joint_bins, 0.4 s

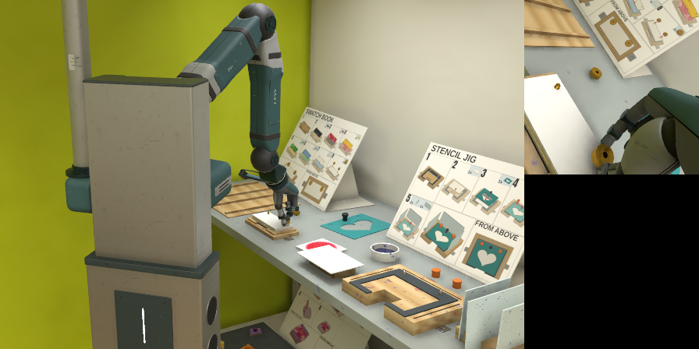R joints 24 46 134 -38 0, 448 -159 40, 0 0 -100, 91 -41 0, 7, tips 7 31 124, 18 61 125, 6 45 69. Torso joints 696. Base. Camera -1297 -591 683, 92 27 -27, 28 -96 0

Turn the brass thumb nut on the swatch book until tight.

128 128 128 128 128 40 127 114 131 126 142 131 128 128 128 128 128 128 128
